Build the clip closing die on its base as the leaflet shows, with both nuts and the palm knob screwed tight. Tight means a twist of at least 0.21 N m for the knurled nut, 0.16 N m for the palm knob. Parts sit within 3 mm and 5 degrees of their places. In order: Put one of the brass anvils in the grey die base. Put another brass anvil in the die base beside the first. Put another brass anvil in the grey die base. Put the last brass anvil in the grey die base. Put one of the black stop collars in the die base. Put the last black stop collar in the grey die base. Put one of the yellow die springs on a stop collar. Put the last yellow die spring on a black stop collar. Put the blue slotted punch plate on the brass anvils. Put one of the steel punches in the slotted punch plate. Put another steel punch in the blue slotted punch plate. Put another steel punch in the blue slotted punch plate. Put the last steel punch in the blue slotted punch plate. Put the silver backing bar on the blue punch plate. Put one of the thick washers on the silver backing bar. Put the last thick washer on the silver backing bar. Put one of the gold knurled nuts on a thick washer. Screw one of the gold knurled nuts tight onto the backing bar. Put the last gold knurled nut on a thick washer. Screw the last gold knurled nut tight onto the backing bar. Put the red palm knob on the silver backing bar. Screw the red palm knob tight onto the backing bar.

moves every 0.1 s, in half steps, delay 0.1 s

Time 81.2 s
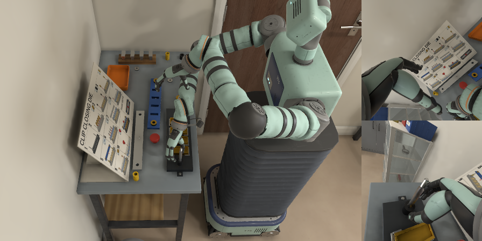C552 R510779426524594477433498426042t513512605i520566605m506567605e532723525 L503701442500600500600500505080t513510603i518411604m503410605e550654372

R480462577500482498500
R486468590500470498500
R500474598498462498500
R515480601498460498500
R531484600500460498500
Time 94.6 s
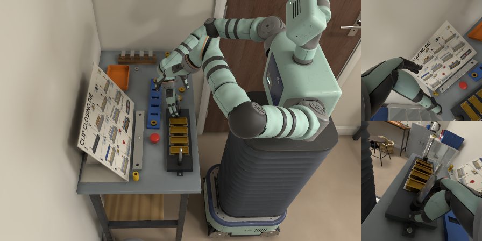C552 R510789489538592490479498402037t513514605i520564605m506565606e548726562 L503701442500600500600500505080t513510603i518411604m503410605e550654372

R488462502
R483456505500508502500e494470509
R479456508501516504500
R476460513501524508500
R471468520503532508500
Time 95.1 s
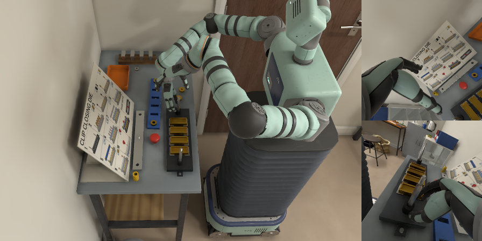C552 R505780491535593487471498404039t513514605i520565605m506565606e548718566 L503701442500600500600500505080t513510603i518411604m503410605e550654372

R466476527503536508500
R464482527504536509500
R463486529506534509500
R463488533507534507500
R463488533507536507500
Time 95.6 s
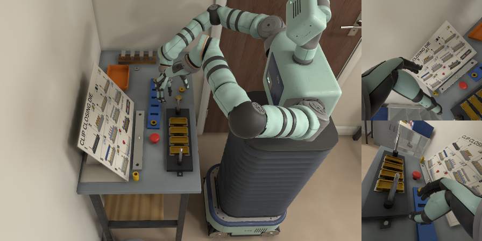C552 R495775498522596482441499419039t513514605i520565605m506565606e550712572 L503701442500600500600500505080t513510603i518411604m503410605e550654372

R464490535507536507500
R464490537507536507500
R464492539509534506500
R467492541509534504500
R469492540509536504500
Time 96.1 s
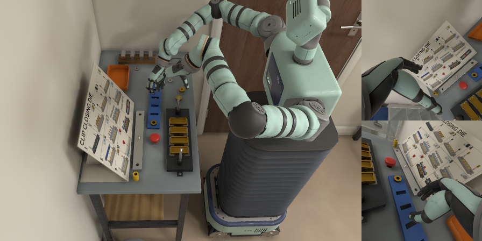C552 R484774509512598484418500443039t513514605i520565605m506565606e551706574 L503701442500600500600500505080t513510603i518411604m503410605e550654372

R471492540511536504500
R473492542511536504500e496484499
R473492544511536504500
R475494543511534502500
R479494542511534502500
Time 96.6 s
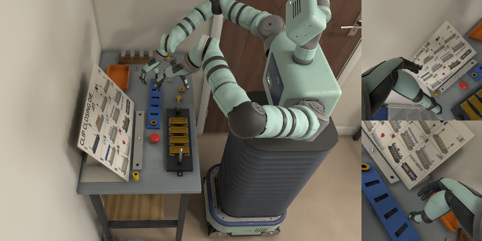C552 R476773522504599490404502474039t513514605i520565605m506565606e551702575 L503701442500600500600500505080t513510603i518411604m503410605e550654372

R482496544511536502500
R486496545510536500500
R488496545510536500500
R492498546510536500500
R497500547510534498500
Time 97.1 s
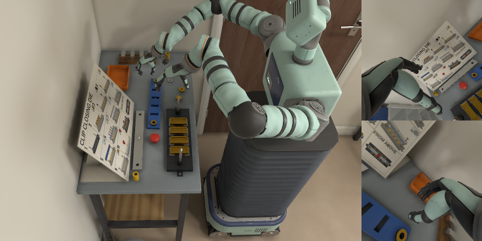C552 R471772535502600498400502508039t513514605i520565605m506565606e551702575 L503701442500600500600500505080t513510603i518411604m503410605e550654372

R501500549510534498500
R505500548512536498500
R509502547512536498500
R511502549509534496500
R515504550509534496500
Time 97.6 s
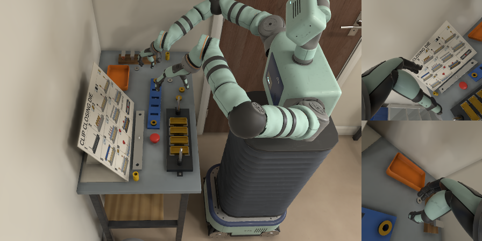C552 R471774549505600506409502540039t513514605i520565605m506565606e551702574 L503701442500600500600500505080t513510603i518411604m503410605e550654372

R519504549509534496500
R521504549509536494500
R524506551509536494500
R527506550509534494500e495498495
R529508549509534492500
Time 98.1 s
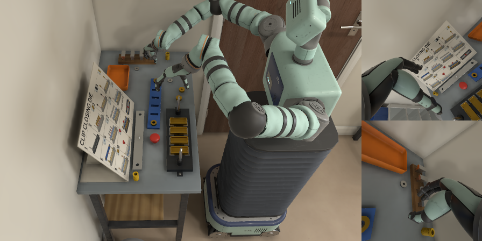C552 R477776564513599511427502569039t513514605i520565605m506565606e551702574 L503701442500600500600500505080t513510603i518411604m503410605e550654372

R532508551507536493500
R536510550507536493500
R536508550507534493500
R535510548506534491500
R535510548506534491500
